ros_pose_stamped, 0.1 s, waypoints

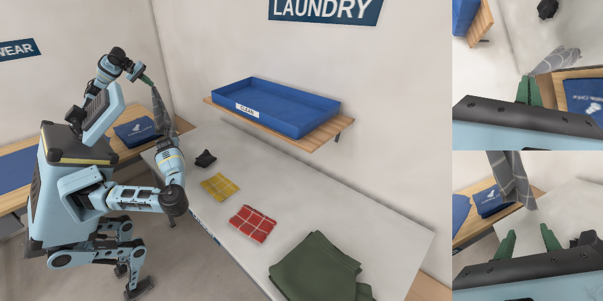R 497 -50 188, 38 80 -46, 91 -42 1, 51. L 555 169 449, 58 -21 -79, -66 45 -60, 2. Base. Camera 138 -1071 860, 48 65 -59, 78 -62 -6
right_pose: {position: {x: 0.4970, y: -0.0505, z: 0.1878}, orientation: {x: -0.721, y: -0.461, z: -0.438, w: 0.276}}
right_gripper: {position: 0.0510}
left_pose: {position: {x: 0.5551, y: 0.1695, z: 0.4489}, orientation: {x: -0.465, y: 0.823, z: -0.246, w: 0.215}}
left_gripper: {position: 0.0023}
base: {forward: 0.0000, left: 0.0000, turn_left: 0.000}

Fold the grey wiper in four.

right_pose: {position: {x: 0.4966, y: -0.0509, z: 0.1873}, orientation: {x: -0.721, y: -0.462, z: -0.436, w: 0.275}}
left_pose: {position: {x: 0.5550, y: 0.1697, z: 0.4489}, orientation: {x: -0.466, y: 0.823, z: -0.245, w: 0.215}}
left_gripper: {position: 0.0022}
base: {forward: 0.0001, left: 0.0000, turn_left: 0.000}
